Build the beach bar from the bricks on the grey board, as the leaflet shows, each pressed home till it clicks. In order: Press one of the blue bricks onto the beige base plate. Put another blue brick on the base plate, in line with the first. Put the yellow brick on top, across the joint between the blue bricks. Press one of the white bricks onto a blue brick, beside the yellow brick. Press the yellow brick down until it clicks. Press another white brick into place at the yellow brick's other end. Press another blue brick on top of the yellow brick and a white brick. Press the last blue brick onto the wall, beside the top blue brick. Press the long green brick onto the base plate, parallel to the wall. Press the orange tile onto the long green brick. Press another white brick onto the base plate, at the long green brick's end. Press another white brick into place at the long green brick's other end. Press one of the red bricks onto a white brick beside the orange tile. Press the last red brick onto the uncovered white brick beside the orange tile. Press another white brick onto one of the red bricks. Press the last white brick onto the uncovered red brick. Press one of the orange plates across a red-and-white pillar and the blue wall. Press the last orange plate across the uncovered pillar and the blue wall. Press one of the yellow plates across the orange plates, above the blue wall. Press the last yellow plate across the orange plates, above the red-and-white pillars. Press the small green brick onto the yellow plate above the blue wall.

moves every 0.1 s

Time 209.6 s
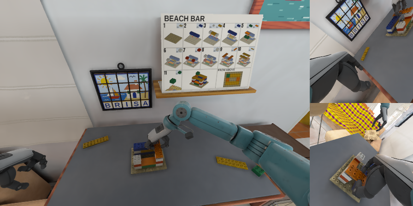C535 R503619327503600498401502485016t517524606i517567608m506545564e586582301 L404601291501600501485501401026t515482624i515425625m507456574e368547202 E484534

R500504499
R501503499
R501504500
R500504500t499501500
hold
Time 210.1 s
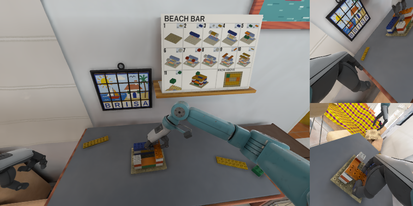C535 R503620327505600496401504484016t517524606i517567608m506545564e585582302 L404601291501600501485501401026t515482624i515425625m507456574e368547202 E484534

hold
R501501500
R501499500
R502498500500501500500
R502499500500502500500
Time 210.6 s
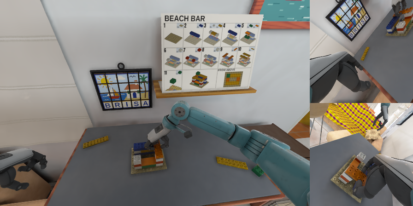C535 R504619326505600496401504485016t516524607i517567608m506545564e586582301 L404601291501600500485501401026t515482624i515425625m507456574e368547202 E484534

R501501500
R500502500
R500503500
R500503500
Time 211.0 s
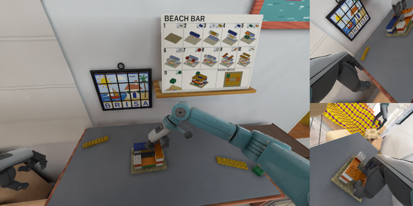C535 R504620326505600496401504486017t516524607i517567608m506545564e586582301 L404601291501600501485501401026t515482624i515425625m507456574e368547202 E484534

R500503500
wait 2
R500502500i501498499
R500501500t500500501i500499500
R500499500t500499500i500501500
R500496500t500498500i500502500
R500493501502500501500t500497500i500503500
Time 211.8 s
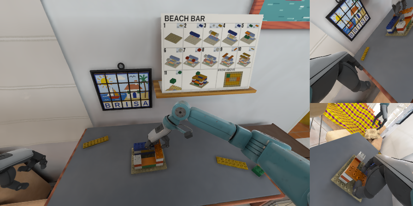C535 R504619326505600495401505486018t516523607i517567608m506545564e586582301 L404601291501600500485501401026t515482624i515425625m507456574e368547202 E484534

R500492501503500503500t499495500i499506500m500500502
R499493501503500504500t500498500m500499505
R499496502502500504500m500499507
Rm500499507
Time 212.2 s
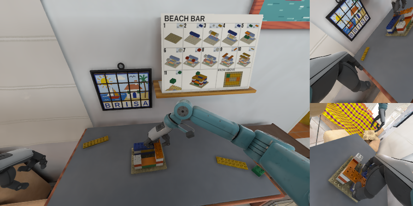C535 R504617327501600499401500486023t516520607i516573608m506544569e588582301 L404601291501600501485501401026t515482624i515425625m507456574e368547202 E484534

R500500501501500501500m500500505
R500500500m500500503
hold
Rm500500501
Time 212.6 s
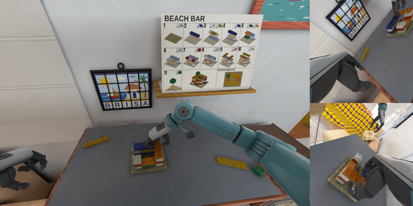C535 R504616327500600500401500486023t516520607i516573608m506543574e588582300 L404601291501600501485501401026t515482624i515425625m507456574e368547202 E484534

Rt501505500i501495500
R500501500
Ri501495500
R500501500t500503500i500495500
